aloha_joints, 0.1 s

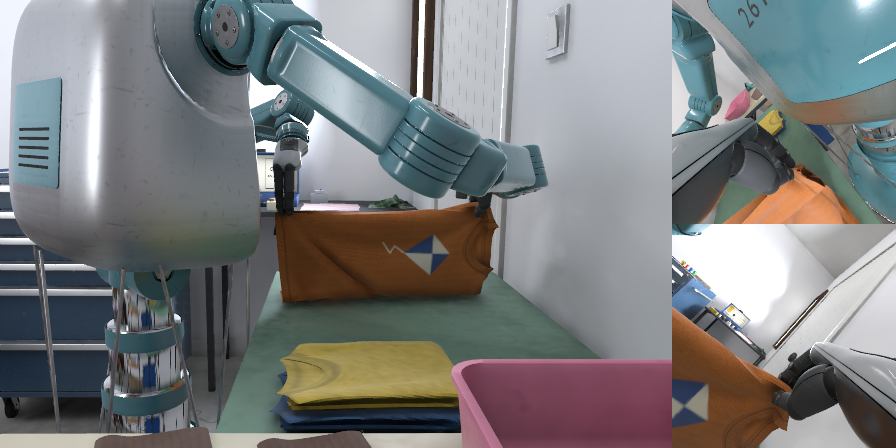R joints 13 58 -15 91 130 -35 -76, 520 -328 965, 45 44 -78, 58 52 63, 0, tips 15 42 122, 21 56 125, 4 56 125. L joints 66 12 -78 109 90 -74 -43, 254 -70 966, -4 -3 -100, 68 73 -5, 0, tips 13 -44 122, 21 -55 124, 5 -54 125. Torso joints 348. Base. Camera -451 -872 1097, 72 68 -15, 69 -73 1
[1.144, 0.210, -1.353, 1.896, 1.576, -1.296, -0.751, 0.00, 0.013, -0.044, 0.122, 0.021, -0.055, 0.124, 0.005, -0.054, 0.125, 0.234, 1.018, -0.260, 1.580, 2.271, -0.620, -1.329, 0.00, 0.015, 0.042, 0.122, 0.021, 0.056, 0.125, 0.004, 0.056, 0.125, 0.348, 0.000, 0.000, 0.000]

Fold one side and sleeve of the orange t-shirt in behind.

[1.118, 0.170, -1.401, 1.887, 1.508, -1.269, -0.721, 0.00, 0.019, -0.073, 0.106, 0.020, -0.033, 0.113, 0.005, -0.044, 0.119, 0.152, 0.977, -0.179, 1.542, 2.313, -0.673, -1.430, 0.00, 0.020, 0.072, 0.106, 0.019, 0.031, 0.113, 0.005, 0.046, 0.119, 0.348, 0.000, 0.000, 0.000]
